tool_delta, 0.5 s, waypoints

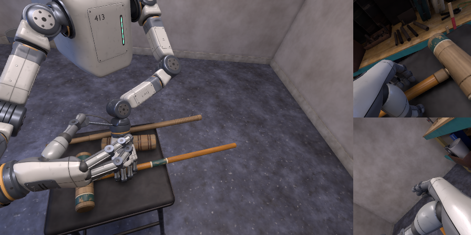R -107 288 217, 42 1 91, 91 0 -42, 94, tips 15 -8 124, 21 102 125, 4 101 125, -12 102 122, -27 99 105. L -131 615 298, -11 99 -3, -34 -1 94, 50, tips 15 -14 124, 21 -79 126, 4 -79 126, -13 -80 122, -28 -82 109. Camera 1245, 9 73 68, 99 -12 0

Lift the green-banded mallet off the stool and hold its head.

R499500500500500500499t500500500i500499500m500500500r500500500l500502499 L499500506500500501490t500495500i500505500m500506500r500505500l500506500
